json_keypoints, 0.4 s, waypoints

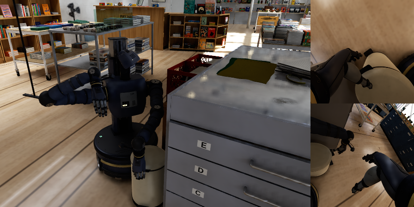R 360 -231 716, 0 0 -100, 100 0 0, 96, tips 15 -12 123, 21 106 124, 4 106 125, -13 107 122, -28 104 102. L 548 -75 389, -55 41 -73, -59 43 69, 96, tips 15 10 124, 21 -102 125, 4 -101 126, -13 -100 122, -27 -98 106. Camera 1581 -427 1310, -83 36 -42, 39 92 1
{"right": {"points": [360.5, -230.5, 836.4, 302.4, -230.5, 716.4, 418.4, -230.6, 716.3], "thumb": [14.9, -12.1, 123.1], "index": [21.1, 105.7, 124.2], "middle": [3.9, 106.3, 125.3], "ring": [-12.6, 106.7, 121.6], "little": [-28.2, 104.4, 102.2]}, "left": {"points": [614.6, -124.3, 476.7, 514.2, -50.6, 429.4, 582.2, -100.4, 349.6], "thumb": [14.7, 10.0, 123.7], "index": [21.0, -102.1, 125.4], "middle": [3.9, -101.2, 125.7], "ring": [-12.7, -99.7, 121.6], "little": [-27.1, -97.5, 105.8]}}

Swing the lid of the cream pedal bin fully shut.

{"right": {"points": [360.5, -230.0, 836.5, 302.5, -230.0, 716.5, 418.5, -230.0, 716.4]}, "left": {"points": [607.3, -118.1, 569.6, 514.6, -49.8, 502.5, 592.0, -106.9, 437.7], "thumb": [14.7, 12.5, 122.8], "index": [20.9, -105.6, 124.1], "middle": [4.0, -106.8, 124.8], "ring": [-12.7, -106.7, 121.6], "little": [-28.3, -104.8, 101.8]}}
